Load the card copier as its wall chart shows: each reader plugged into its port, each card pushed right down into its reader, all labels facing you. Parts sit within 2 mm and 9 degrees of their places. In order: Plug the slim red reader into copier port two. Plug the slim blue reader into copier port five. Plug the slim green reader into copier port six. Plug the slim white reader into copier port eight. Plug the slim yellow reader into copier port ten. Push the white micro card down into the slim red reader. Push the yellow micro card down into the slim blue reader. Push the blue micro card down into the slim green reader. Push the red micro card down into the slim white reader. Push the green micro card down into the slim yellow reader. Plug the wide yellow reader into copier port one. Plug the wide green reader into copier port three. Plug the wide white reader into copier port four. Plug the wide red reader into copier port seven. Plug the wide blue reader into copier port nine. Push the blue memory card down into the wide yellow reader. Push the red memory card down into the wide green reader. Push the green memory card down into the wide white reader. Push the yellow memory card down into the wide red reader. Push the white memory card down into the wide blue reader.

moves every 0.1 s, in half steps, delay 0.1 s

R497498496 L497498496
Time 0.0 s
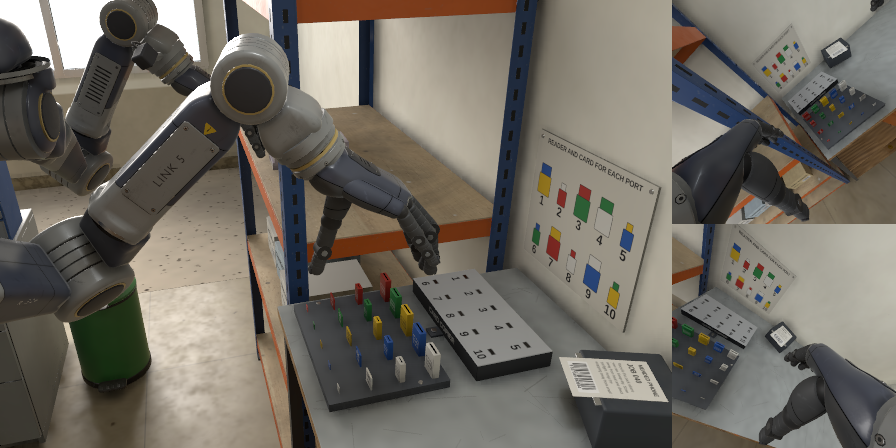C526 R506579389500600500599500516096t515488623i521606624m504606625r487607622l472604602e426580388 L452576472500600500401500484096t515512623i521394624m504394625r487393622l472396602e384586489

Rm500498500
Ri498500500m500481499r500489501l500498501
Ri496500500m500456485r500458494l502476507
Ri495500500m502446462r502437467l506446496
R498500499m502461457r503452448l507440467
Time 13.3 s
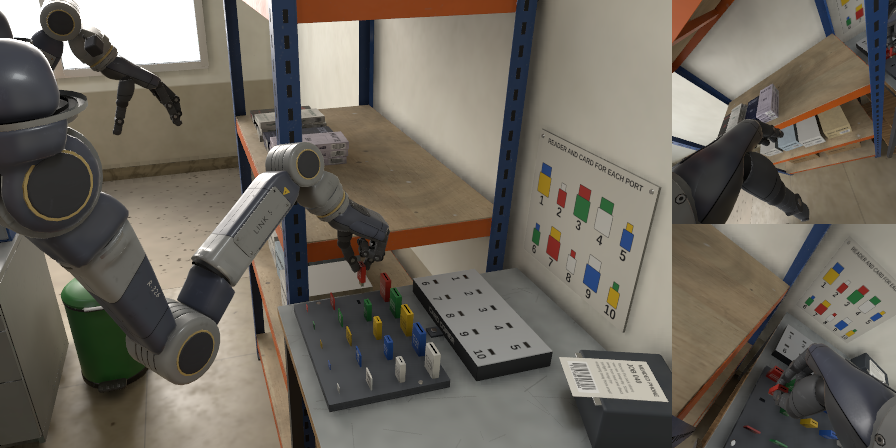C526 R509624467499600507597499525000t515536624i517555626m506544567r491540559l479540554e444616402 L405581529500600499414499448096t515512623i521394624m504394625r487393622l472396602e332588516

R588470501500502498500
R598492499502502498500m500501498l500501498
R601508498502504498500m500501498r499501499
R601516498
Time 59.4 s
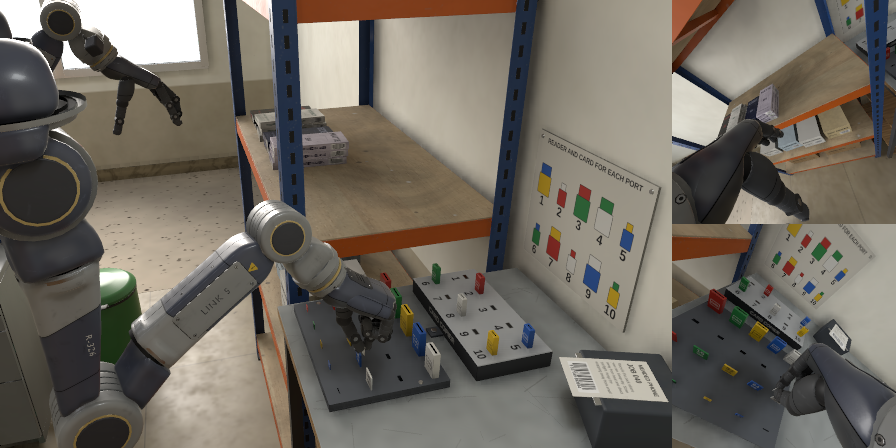C526 R509630421501600500597499523000t515539624i517550625m506544568r490541560l479540554e429623380 L405581529500600500414499448096t515512623i521394624m504394625r487393622l472396602e332588516

R574480565503504497500
R574482565501504496500m500500497r500501498l500501498
R573482567501504496500
R573484567501504494500
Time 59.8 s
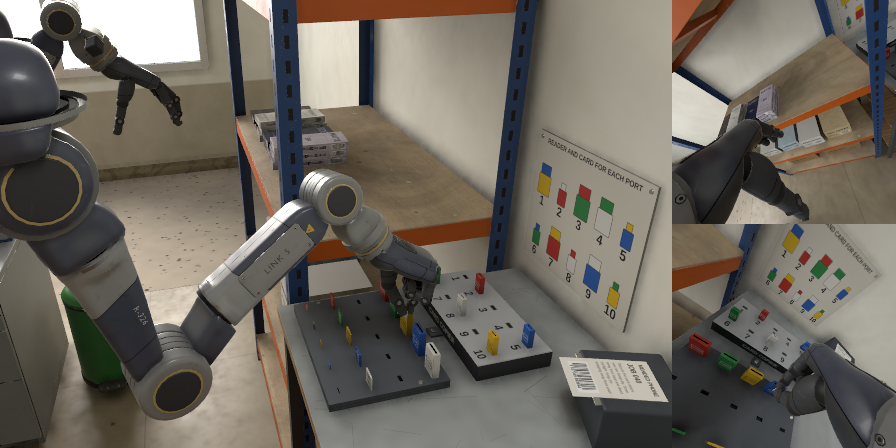C526 R526626436503600500598497521000t515539624i517550625m506544565r490541557l478541552e445618393 L405581529500600500414499448096t515512623i521394624m504394625r487393622l472396602e332588516

R573486567m500501499r500501499l500501499
R573488567503504497500
R575490568503504495500
R576492566503504495500
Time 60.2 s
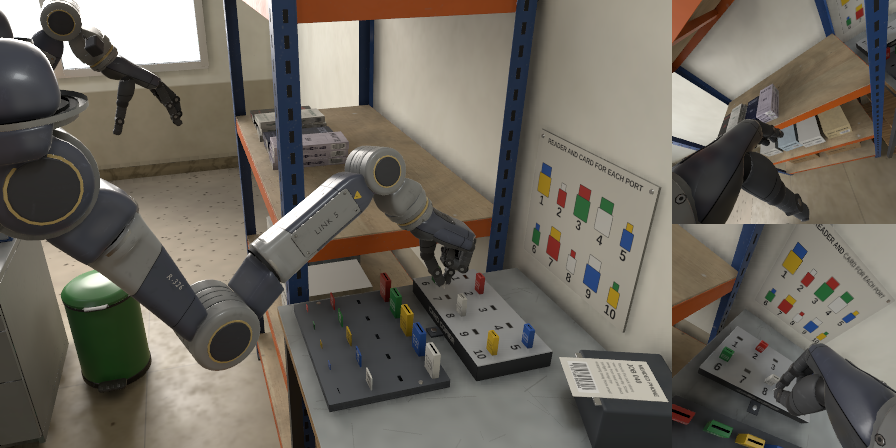C526 R543623452505600501598495518000t515539624i517550625m506545563r490542556l478542551e459609404 L405581529500600500414499448096t515512623i521394624m504394625r487393622l472396602e332588516

R567500560
R553510547501502496500
R535516528
R516520512
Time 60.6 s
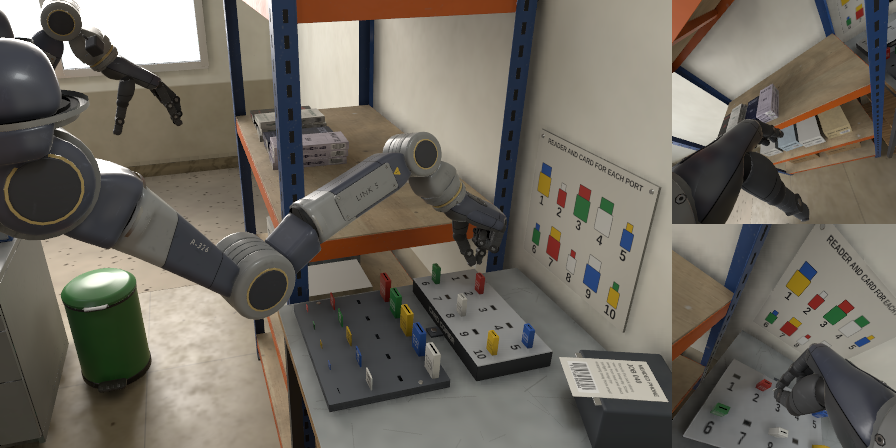C526 R558623465507600501599493516000t515539624i517550625m506545563r490542556l478542550e469597413 L405581529500600499414499448096t515512623i521394624m504394625r487393622l472396602e332588516

R504520501
R500514498
hold
hold
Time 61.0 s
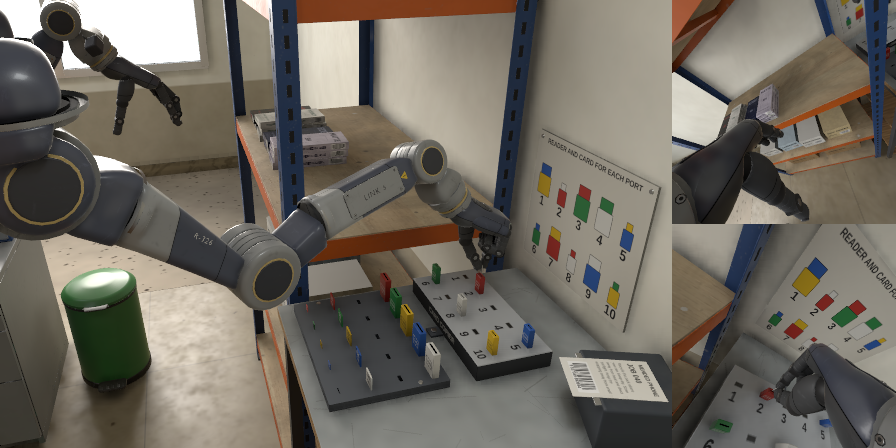C526 R560627467508600501598492515000t515539624i517550625m506545563r490542556l478542550e470595414 L405581529500600499414499448096t515512623i521394624m504394625r487393622l472396602e332588516

R499500496
hold
hold
hold
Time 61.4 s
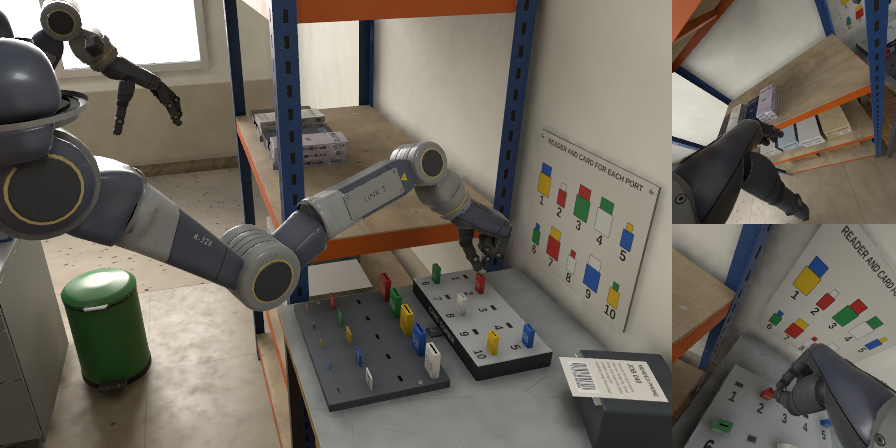C526 R560627467508600501598492515000t515539624i517550625m506545563r490542556l478542550e470596414 L405581529500600499414499448096t515512623i521394624m504394625r487393622l472396602e332588516

R500502498502504500500t503511496i502490496r499501500
R500504498502506500500
R500504498
R500506498
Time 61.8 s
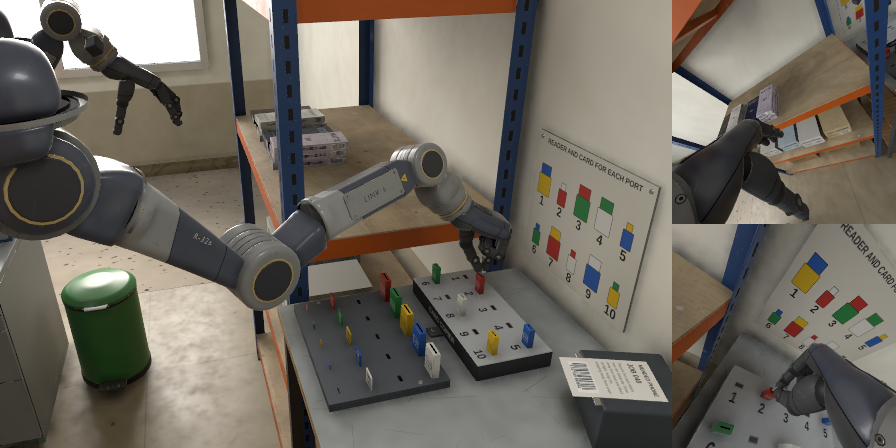C526 R560628467508600502599492513000t516540624i517550625m506545563r490543556l478542550e470595414 L405581529500600499414499448096t515512623i521394624m504394625r487393622l472396602e332588516

R499506496
R499506496
hold
hold
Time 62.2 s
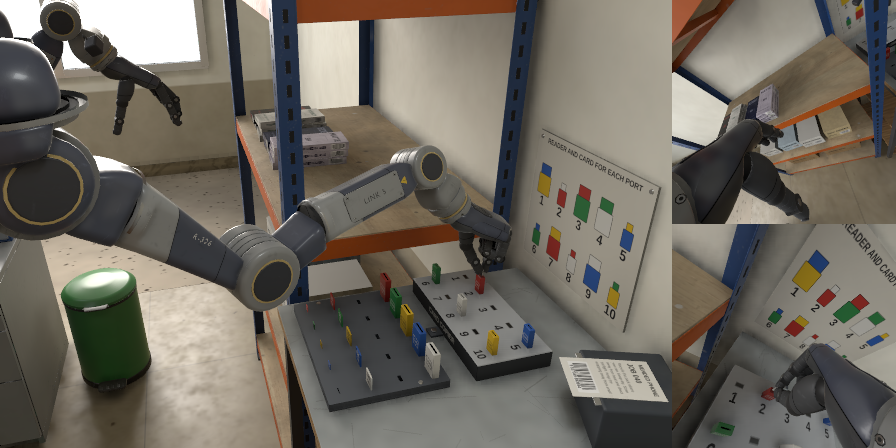C526 R560629467508600502599492513000t516540623i517551625m506545563r490543556l478542550e470596414 L405581529500600500414499448096t515512623i521394624m504394625r487393622l472396602e332588516

hold
R498506498
hold
hold
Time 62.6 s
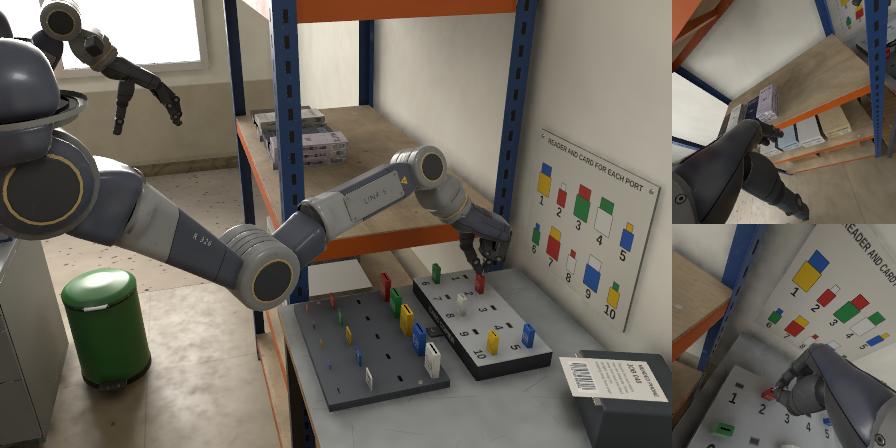C526 R560629467508600502599492513000t516540623i517551625m506545563r490543556l478542550e470595414 L405581529500600499414499448096t515512623i521394624m504394625r487393622l472396602e332588516

R497504495
hold
hold
R498504498
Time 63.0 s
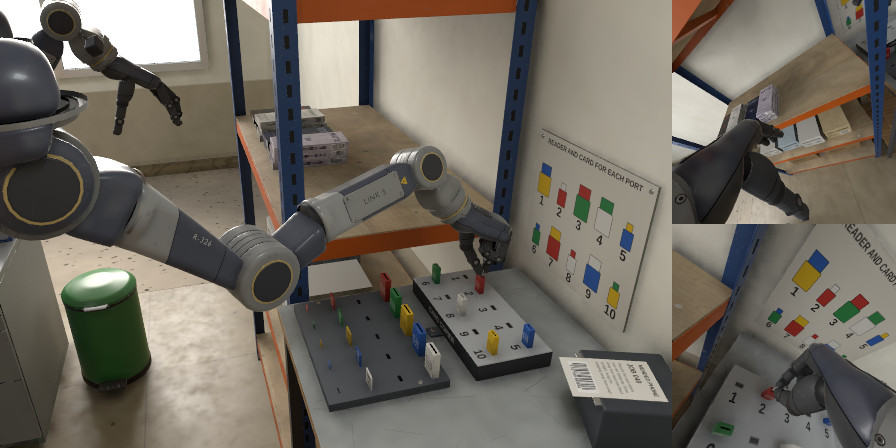C526 R560629467508600502599492513000t516540623i517551625m506545563r490543556l478542550e470596414 L405581529500600499414499448096t515512623i521394624m504394625r487393622l472396602e332588516

hold
hold
R498500498
R498496498
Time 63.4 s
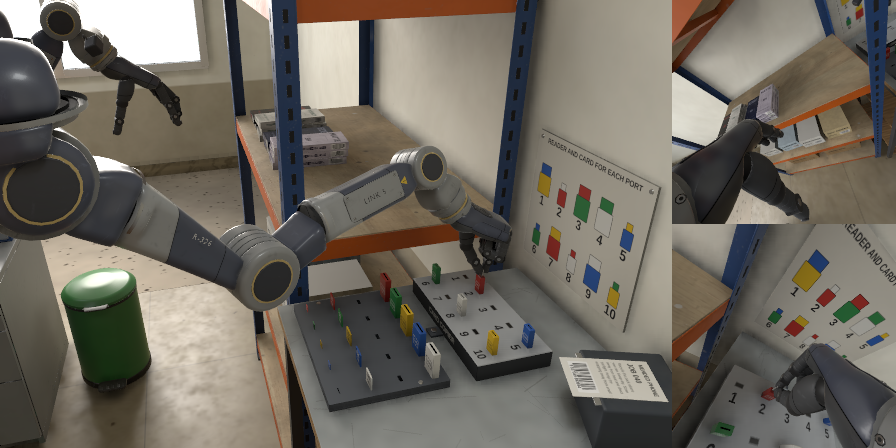C526 R560629467508600502599492513000t516540623i517551625m506545563r490543556l478542550e470596414 L405581529500600499414499448096t515512623i521394624m504394625r487393622l472396602e332588516

R498492498
R498490498
R498490498
hold
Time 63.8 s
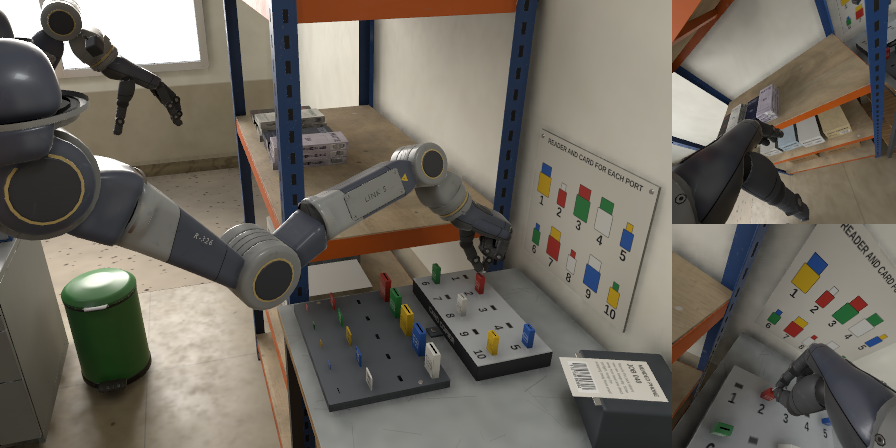C526 R560627467508600502599492513000t516540623i517551625m506545563r490543556l478542550e470595414 L405581529500600499414499448096t515512623i521394624m504394625r487393622l472396602e332588516

hold
hold
hold
R497500497500500492500
R495500497500498484500
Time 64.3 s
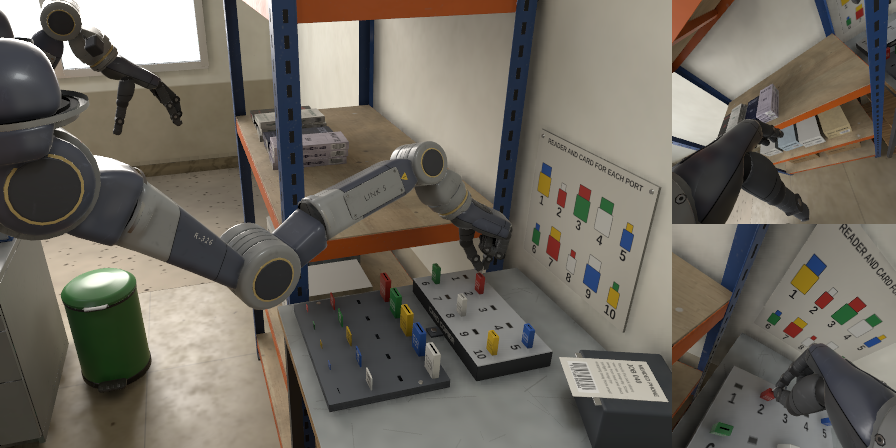C526 R560627467508600502599491513000t516540623i517551625m506545563r490543556l478542550e470595414 L405581529500600499414499448096t515512623i521394624m504394625r487393622l472396602e332588516

R495500497501498488500
R497500495
R501504496t502509497i501488495
R500508498
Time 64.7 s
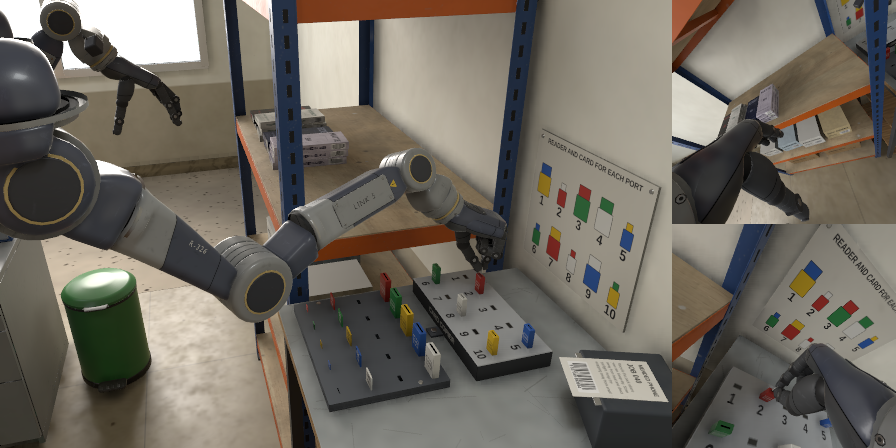C526 R560627467515599502598484514000t516540623i517551625m506545563r490543556l478542550e468599412 L405581529500600499414499448096t515512623i521394624m504394625r487393622l472396602e332588516

R498508498
R498506498
hold
hold
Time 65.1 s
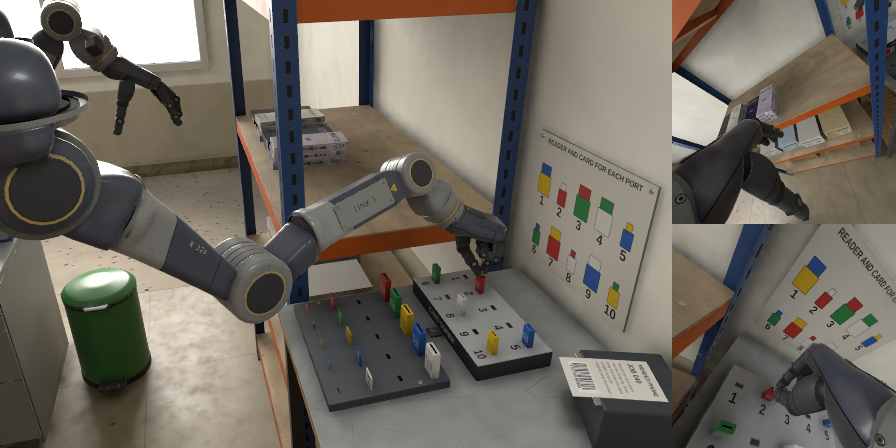C526 R560629467515599502598485514000t516539624i517550625m506545563r490543556l478542550e467599412 L405581529500600499414499448096t515512623i521394624m504394625r487393622l472396602e332588516

hold
R499502496t501505498i501495498
R499504496t500501500i500499500
Rt500499500i500501500
R498500498t500497500i500502500
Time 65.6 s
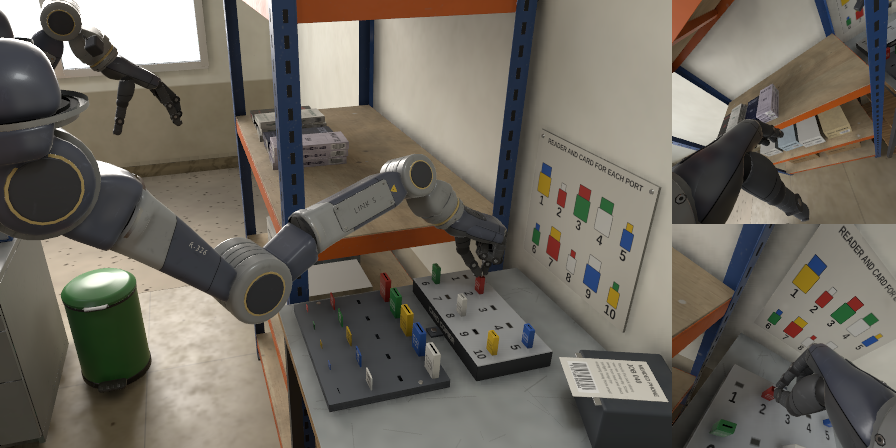C526 R560630467515599502598485514000t516539624i517551625m506545563r490543556l478542550e467599412 L405581529500600499414499448096t515512623i521394624m504394625r487393622l472396602e332588516

Rt500496500i499503500
R498498498t500495500i498512501m500499503r500499502l500499501
R498496498i498515500m500499506r500500504l501498505
R498492498t500499500i499508498m500500506r500499504l500499504
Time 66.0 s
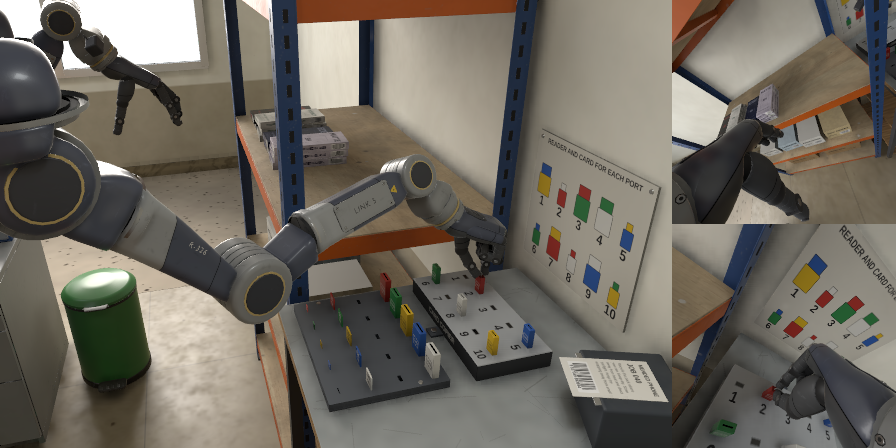C526 R560630467515599502598485514000t515534624i516554626m506544564r490543556l478542551e467599412 L405581529500600499414499448096t515512623i521394624m504394625r487393622l472396602e332588516

R498488498i500502499m500500503r501497504l501498504
R498484498i500498500m500500502r500498504l501499504
R497476495m500500502r500499505l501499504
R490470492
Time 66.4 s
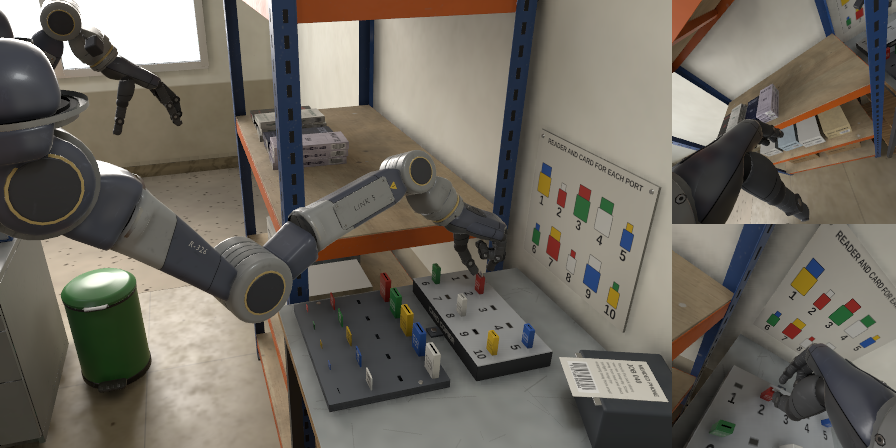C526 R560628467515599502598485514005t515533624i515562625m507544569r490540562l479539556e467599412 L405581529500600499414499448096t515512623i521394624m504394625r487393622l472396602e332588516

R467474482500498502500m500500502
R443484471499496504500m500500502
R424496463499496504500m500500502l500500501
R415506457499496506500m500500502
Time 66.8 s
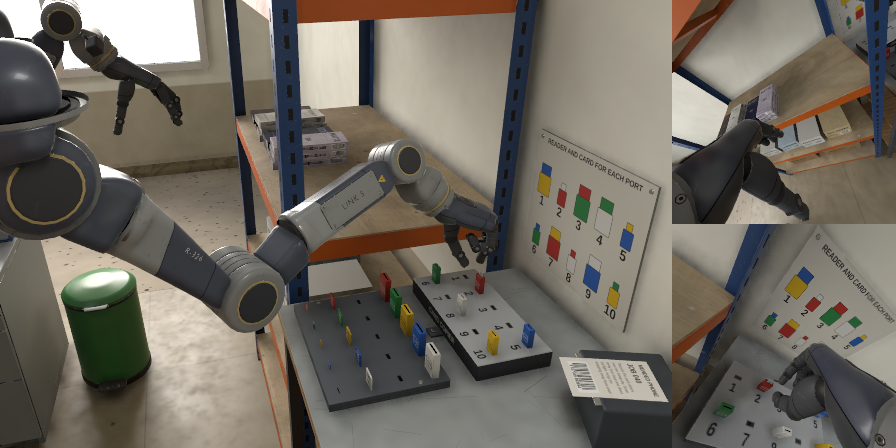C526 R553622464514599502598486515004t515533624i516561625m507544572r490540566l479539559e464603410 L405581529500600499414499448096t515512623i521394624m504394625r487393622l472396602e332588516

R413512456498496508500
R413514458498496508500
R415516459499496506500
R415518459499496506500
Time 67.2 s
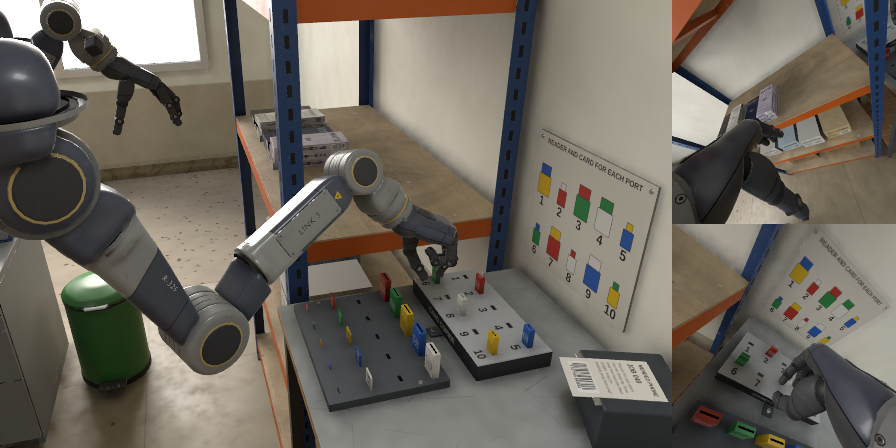C526 R534624455510599502598490518004t515533624i516560625m507544574r490540566l478539560e452613402 L405581529500600499414499448096t515512623i521394624m504394625r487393622l472396602e332588516

R413520456498496508500
R413520456498496508500
R415520459498496508500
R415522459498496508500
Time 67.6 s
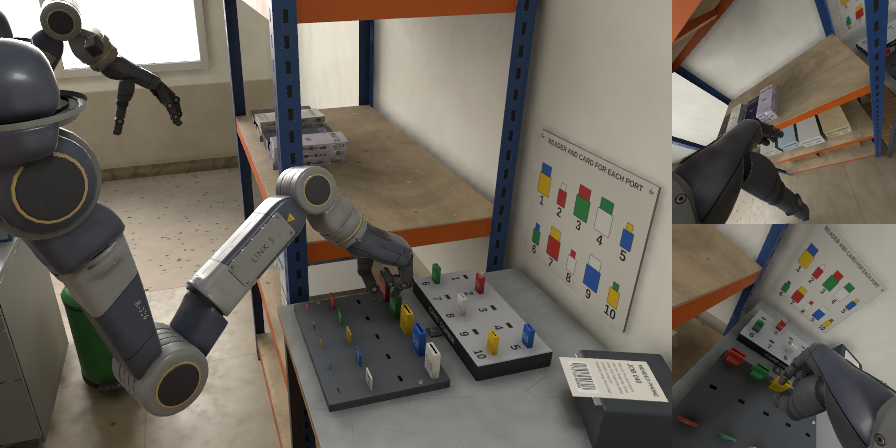C526 R515628446506600501598494521004t515533624i516560625m507544574r490540566l478539560e440620391 L405581529500600499414499448096t515512623i521394624m504394625r487393622l472396602e332588516

R415526459499496506500
R419528460499496506500
R439532468499496506500
R462536479
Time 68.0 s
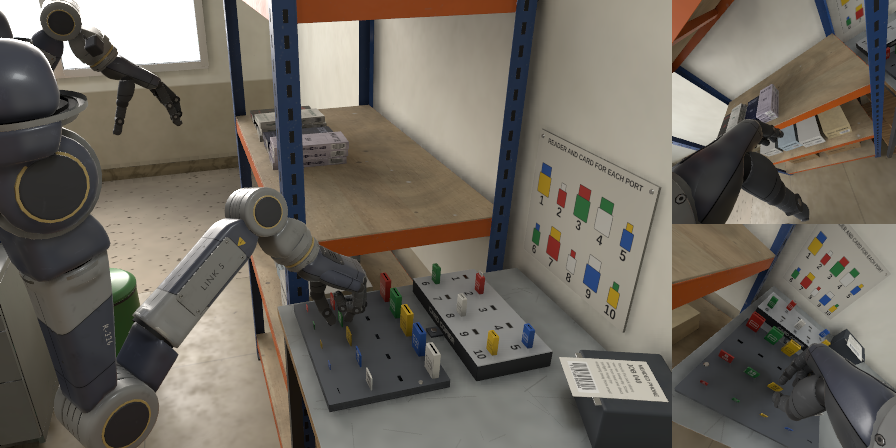C526 R496634438502600501597498524004t515533624i516560625m507544574r490540566l478539560e427623378 L405581529500600499414499448096t515512623i521394624m504394625r487393622l472396602e332588516

R482532490
R495524497
R498516498
R498508498
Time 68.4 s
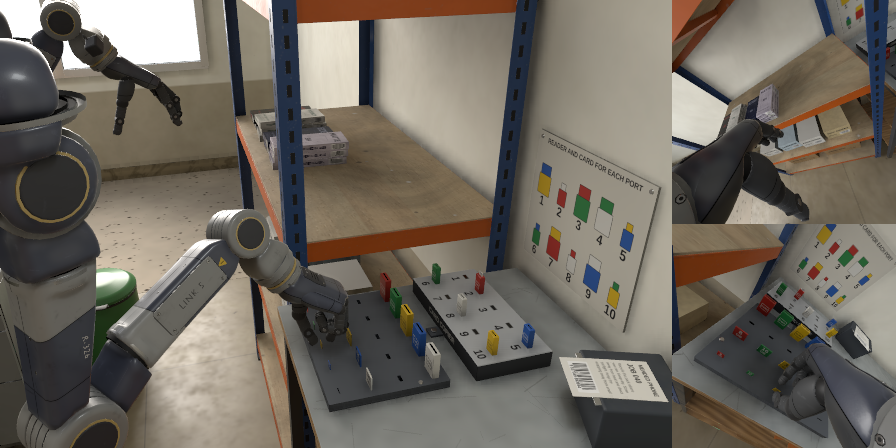C526 R491641436500600500597500525004t515533624i516560625m507544574r490540566l478539560e421623371 L405581529500600499414499448096t515512623i521394624m504394625r487393622l472396602e332588516

hold
hold
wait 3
Rt500503500i501496500
hold
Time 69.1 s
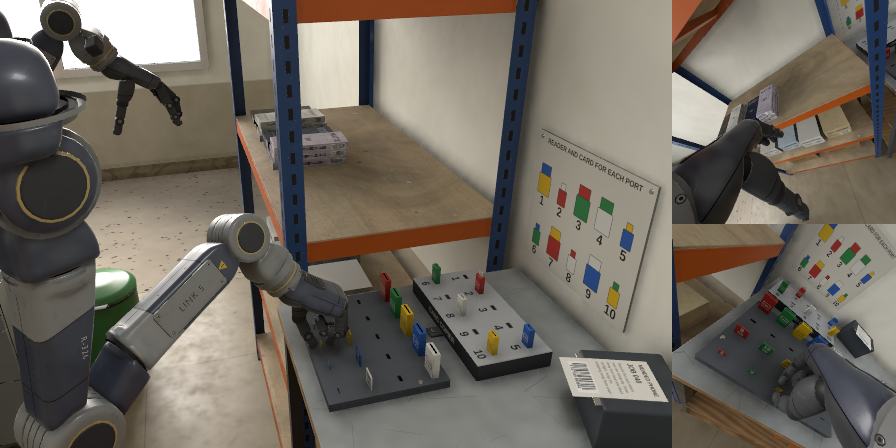C526 R491642436500600500597500525004t515533624i516560625m507544574r490540566l478539560e421623371 L405581529500600499414499448096t515512623i521394624m504394625r487393622l472396602e332588516

Rt500503500i501496500
Rt500503500i500496500
Rt500503500i500496500
Rt499503500i500496500
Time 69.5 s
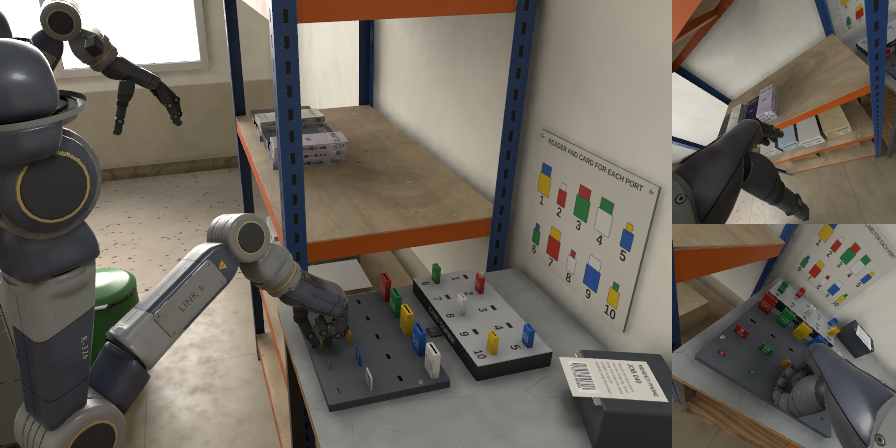C526 R491642436500600500597500525000t515537624i516556625m507544574r490540566l478539560e421623371 L405581529500600499414499448096t515512623i521394624m504394625r487393622l472396602e332588516

Rt499503500i500496500
Rt500503501
Rt501502500i501497499
Rt501506497i501493497m500500498r500500498l501501498
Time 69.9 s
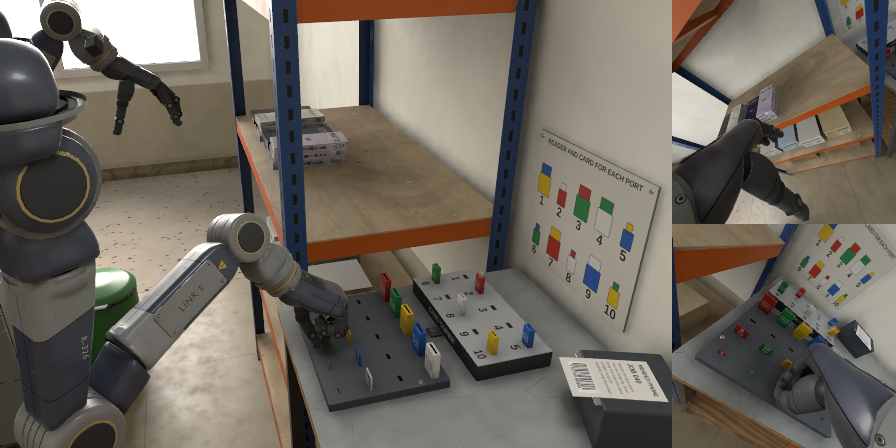C526 R491642436500600500597500525000t515539625i516553626m507544574r490540566l478539560e421623371 L405581529500600499414499448096t515512623i521394624m504394625r487393622l472396602e332588516

Rt501510495i502489495m500500497r500500497
Rm500500497r500500497l501500497
R498496498m500500497r500500497l501500497
R498490498t501510497m500500497r500500497
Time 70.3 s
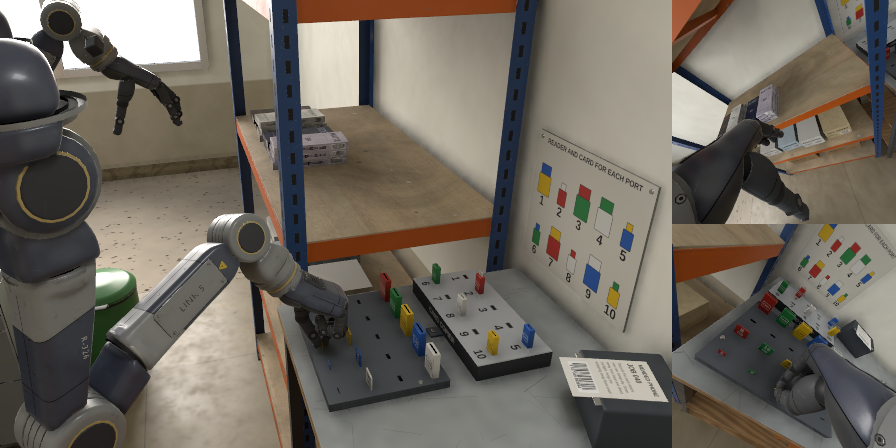C526 R491642435500600500597500525000t515540623i517551625m507544571r490540563l479539557e421623371 L405581529500600499414499448096t515512623i521394624m504394625r487393622l472396602e332588516

R500480498m500500497r500500497l500500498
R505470497m500500497r500500497l500500498
R522464495
R544462493500502500500m500500497r500501497l500501498
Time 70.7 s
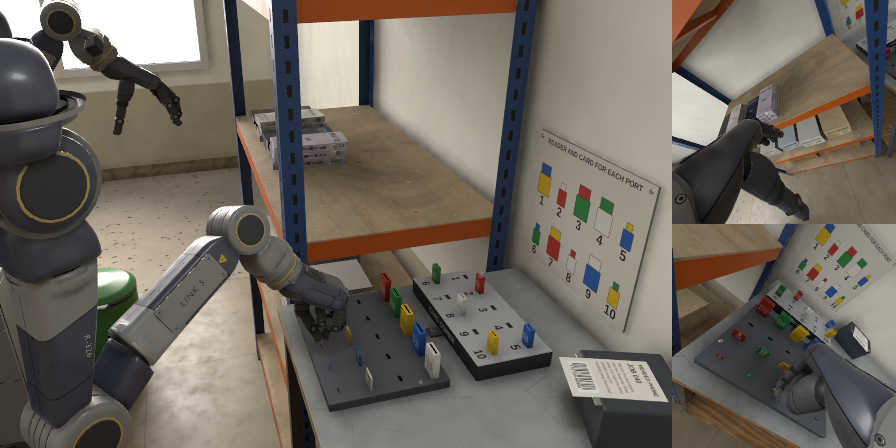C526 R492637435500600500597500525000t515540624i517551625m507544567r490540559l479539554e424623375 L405581529500600499414499448096t515512623i521394624m504394625r487393622l472396602e332588516

R567464494500504498500
R584468492500504498500m500500497l500501498
R592472490501504496500
R594476490501504496500m500501499r500501499l500501499
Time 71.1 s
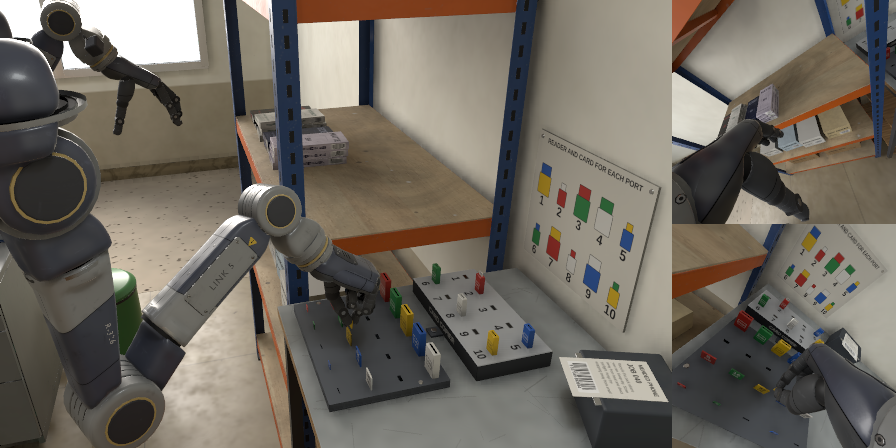C526 R508629434501600500597499523000t515540624i517551625m507544564r490541557l478541552e435622386 L405581529500600499414499448096t515512623i521394624m504394625r487393622l472396602e332588516

R594480490501504496500
R594482490501504496500
R594484490501504496500r499502499
R594484492501504496500
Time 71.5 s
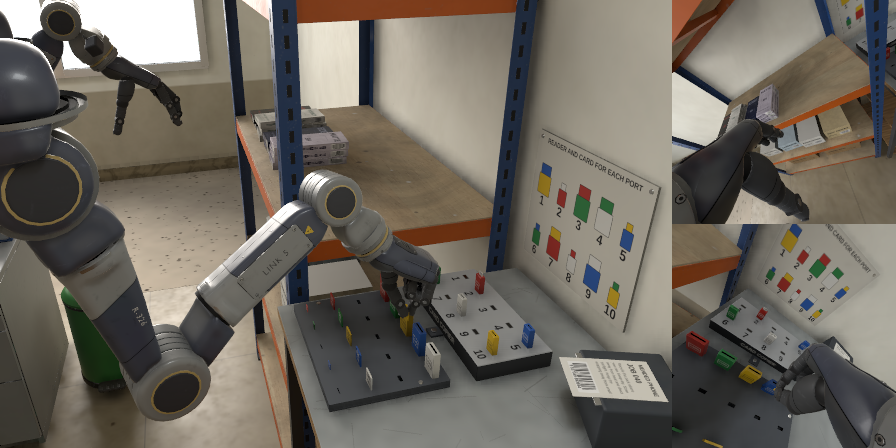C526 R526626433503600500598497520000t515540624i517551625m507545563r490542556l478541551e445619392 L405581529500600499414499448096t515512623i521394624m504394625r487393622l472396602e332588516

R594486492501504496500
R596486491501504494500
R596490491503506495500
R596494491
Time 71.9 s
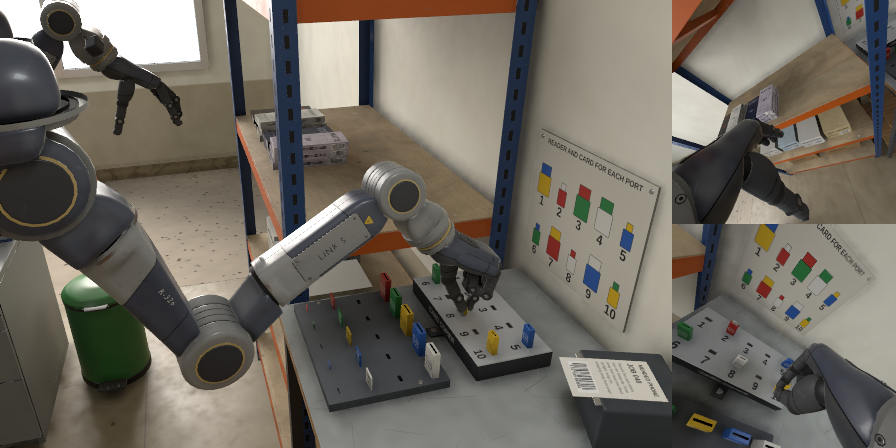C526 R548623431505600501598495517000t515540624i517551625m507545563r490543556l478542551e458612398 L405581529500600499414499448096t515512623i521394624m504394625r487393622l472396602e332588516

R586500492501504496500
R567510494
R542518495
R517520496
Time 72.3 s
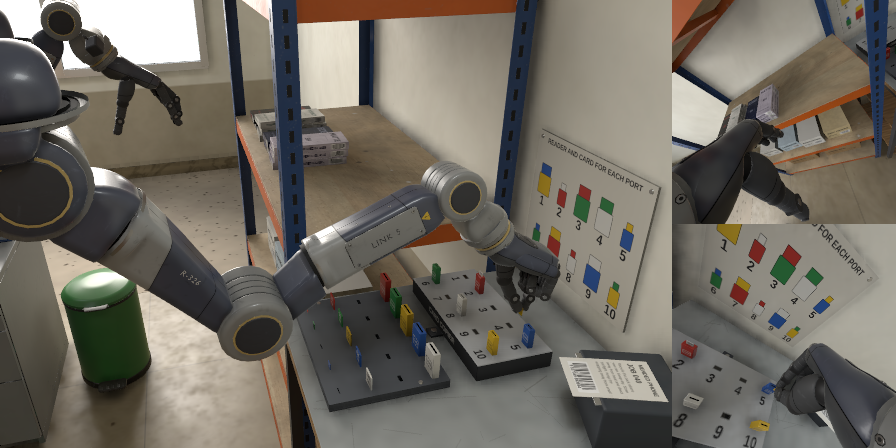C526 R567623430506600501599494515000t515540624i517551625m507545563r490543556l478542551e470603400 L405581529500600500414499448096t515512623i521394624m504394625r487393622l472396602e332588516

R503518497
R498512498
hold
hold
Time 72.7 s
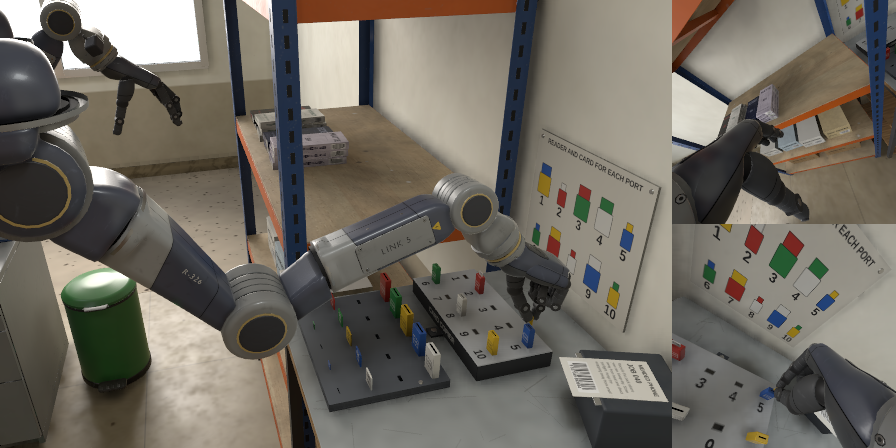C526 R570627429507600501599493514000t515540624i517551625m507545563r490543556l478542551e471603400 L405581529500600499414499448096t515512623i521394624m504394625r487393622l472396602e332588516

hold
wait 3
R500502500t502510496
R500504500
R500506500
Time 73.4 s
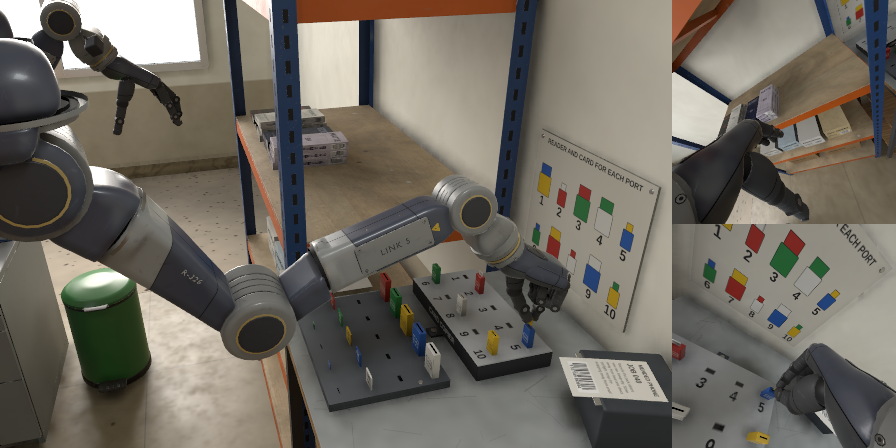C526 R570627429507600501599493514000t515540624i517551625m507545563r490543556l478542551e471603400 L405581529500600500414499448096t515512623i521394624m504394625r487393622l472396602e332588516

R500508498
R498506498
R498504498
R498504498
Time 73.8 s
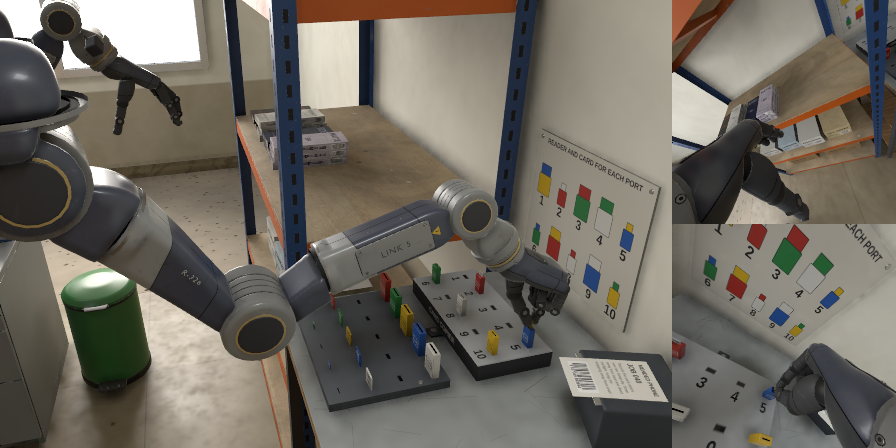C526 R570629430507600501599493514000t515541623i517551625m507545563r490543556l478542551e470604400 L405581529500600499414499448096t515512623i521394624m504394625r487393622l472396602e332588516

hold
hold
hold
R498500498t501505499i501495499
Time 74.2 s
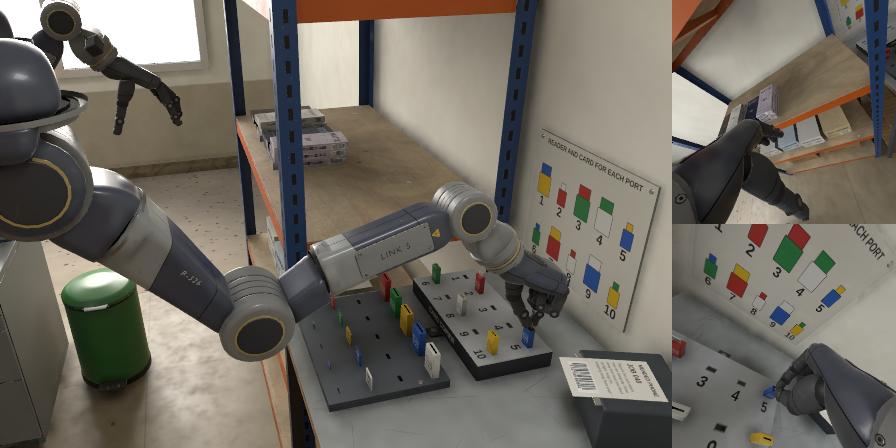C526 R570629430507600501599493514000t515541623i517551625m507545563r490543556l478542551e470604399 L405581529500600499414499448096t515512623i521394624m504394625r487393622l472396602e332588516

R498504498t500501500i500499500
Rt500498500i500501500
Rt500497499i499502499
Rt500496499i499504499
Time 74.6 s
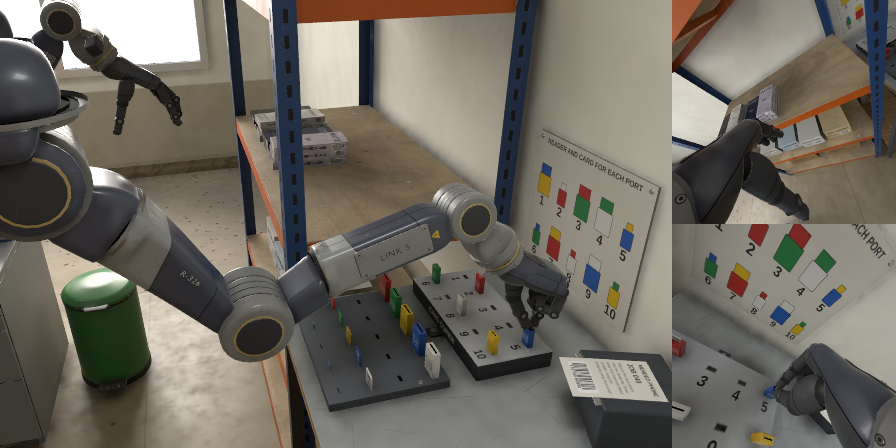C526 R570630430507600501599492514000t515539624i517553625m507545563r490543556l478542551e470604399 L405581529500600500414499448096t515512623i521394624m504394625r487393622l472396602e332588516

R500498498
R500494498t500499500
R498492498t500499501i499504501m500498503r500498504l500499503
R498490498t500498501m500499504
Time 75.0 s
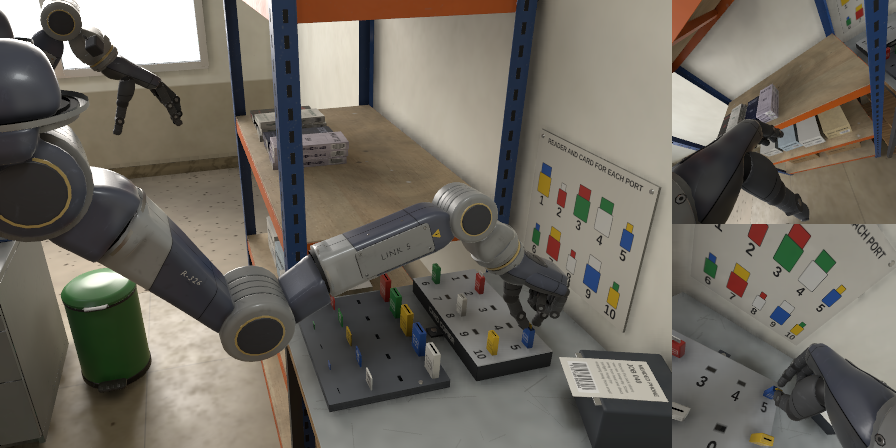C526 R570630429507600501599493514000t515536623i516556625m507545563r490543556l478541551e470604399 L405581529500600499414499448096t515512623i521394624m504394625r487393622l472396602e332588516

R498486500m500499507r500498507l501498506
R494476499i500502500r500500504
R486468497m499501504r500500504l500500503
R462474494500500502500m499500502l500500502
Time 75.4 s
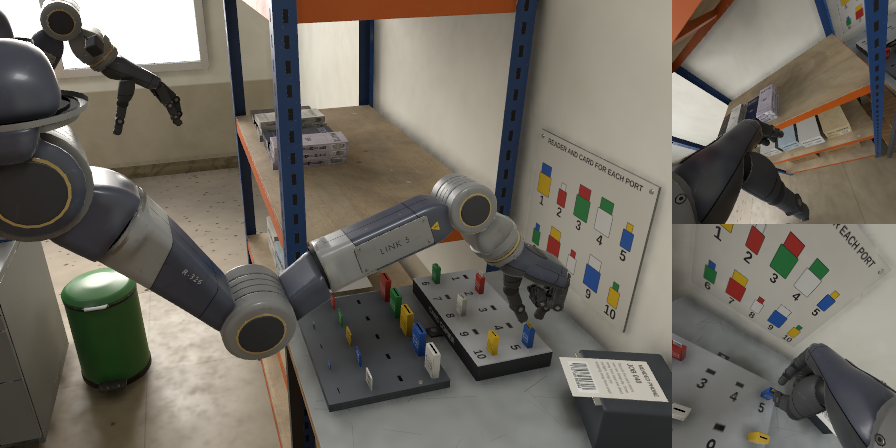C526 R569626430507600501599492514003t515534624i516560625m507543571r490541563l478539557e471603400 L405581529500600499414499448096t515512623i521394624m504394625r487393622l472396602e332588516

R436486492500498502500m500500502r500500502
R418496490500496502500t500499500m500500502
R406504489499496504500m500500502r500499501l501500501
R404512489499496504500r500499501
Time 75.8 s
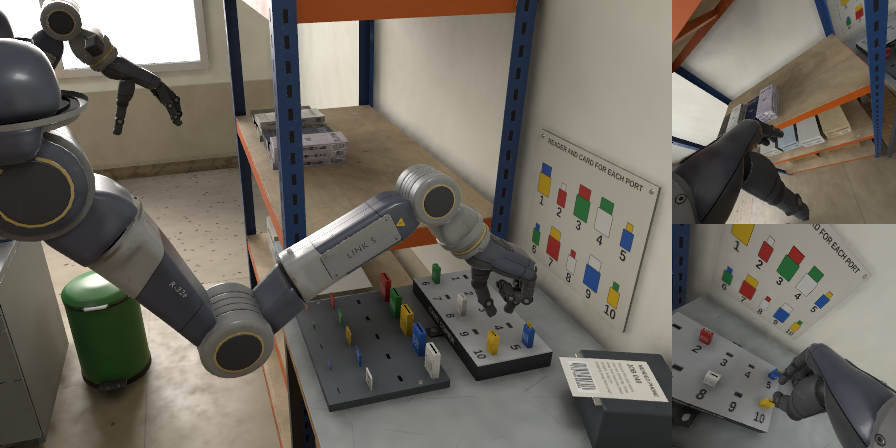C526 R555623428507600501599493516004t515533624i516561625m506544573r490541565l478539559e463609398 L405581529500600499414499448096t515512623i521394624m504394625r487393622l472396602e332588516

R404516489499494504500
R404516489
R404518491499496504500
R404520491499494506500
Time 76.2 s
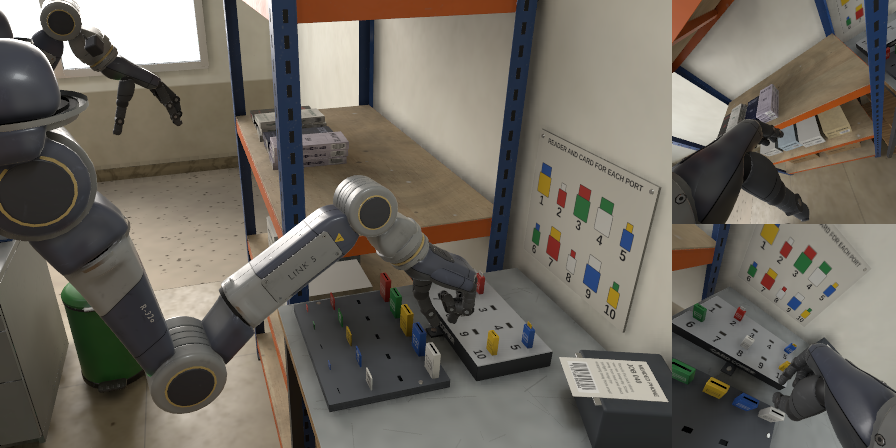C526 R531627426505600501598495519004t515533624i516561625m506543574r490540566l479539560e445619390 L405581529500600499414499448096t515512623i521394624m504394625r487393622l472396602e332588516

R404520489
R404520489499496504500
R406522489499496504500
R406526489499496504500
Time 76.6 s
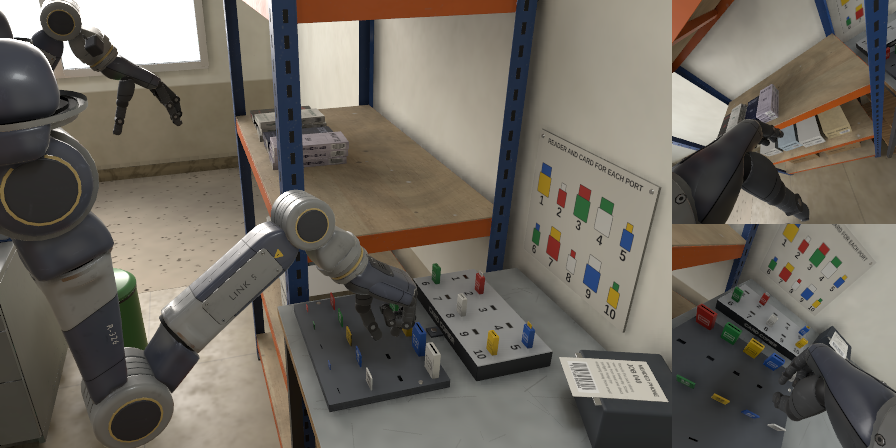C526 R512630425503600500597497522004t515533624i516561625m506543574r490540566l479539560e433622383 L405581529500600499414499448096t515512623i521394624m504394625r487393622l472396602e332588516

R410528488499496504500
R432532491499496504500
R456534494
R478530497502498502500
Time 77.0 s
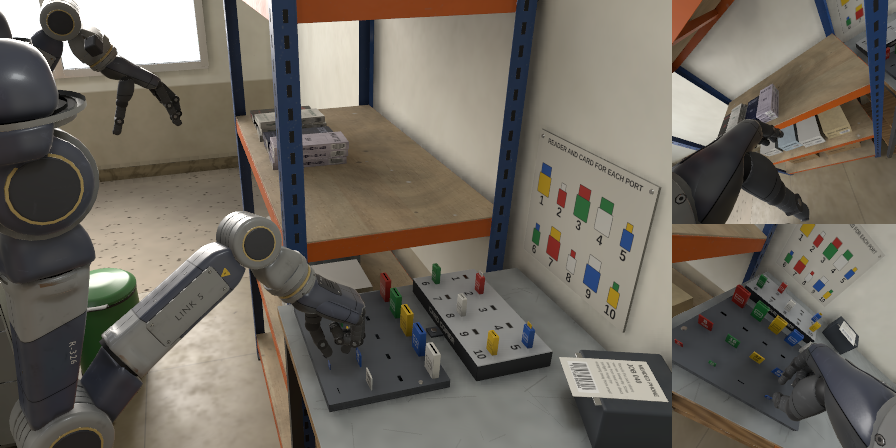C526 R495637423501600500597499525004t515533624i516561625m506543574r490540566l479539560e419623371 L405581529500600499414499448096t515512623i521394624m504394625r487393622l472396602e332588516

R495524497
R501516496500500500500
R500508498
hold
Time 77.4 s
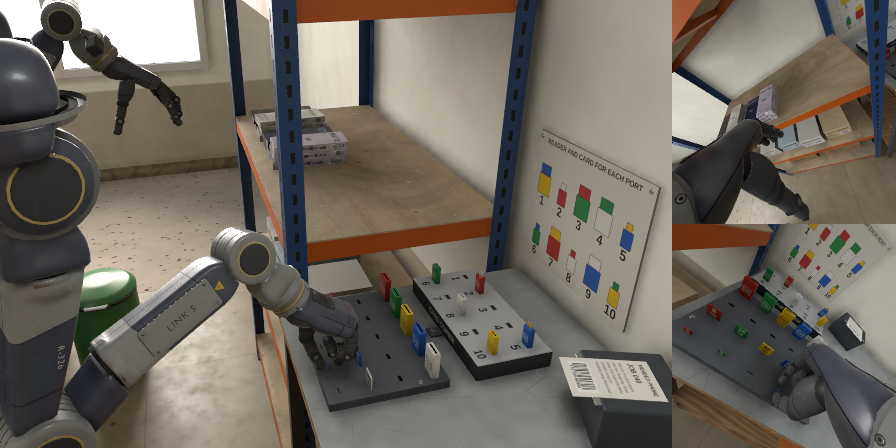C526 R494642423500600500597500525004t515533624i516561625m506543574r490540566l479539560e415622367 L405581529500600499414499448096t515512623i521394624m504394625r487393622l472396602e332588516

R498500498
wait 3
Rt500504500i500496500
hold
Ri500495500
Rt500503500i500495500
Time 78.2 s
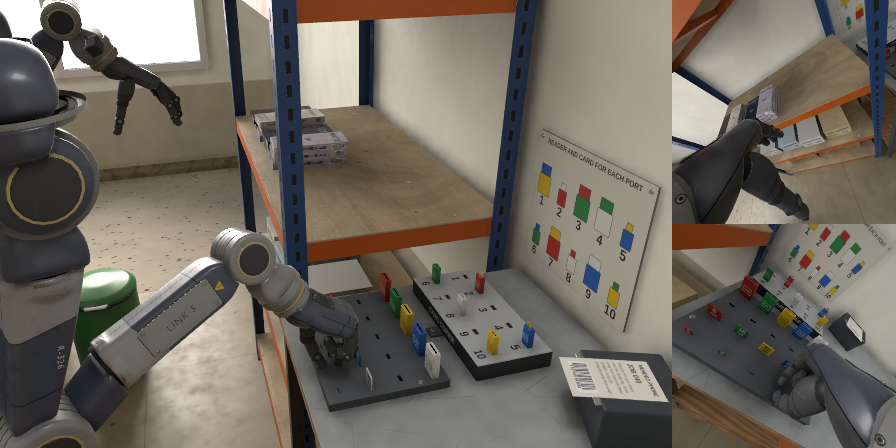C526 R494642423500600500597500525000t515536624i516558626m506544574r490540566l479539560e415622367 L405581529500600499414499448096t515512623i521394624m504394625r487393622l472396602e332588516

Rt500503500i500495500
Rt500503500i501494499
Rt500503500
Rt500501500i500499499
